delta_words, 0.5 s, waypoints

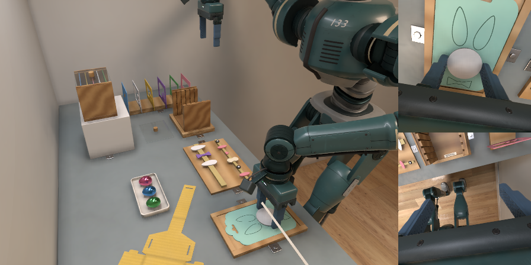R 34 270 1053, 0 100 0, -36 0 93, 110. L 164 552 501, 0 100 0, -37 0 93, 56. Base. Camera 575, -1 53 85, 100 1 0

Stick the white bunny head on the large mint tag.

R right 0 L up 3 near 1 ccw 1 open 15
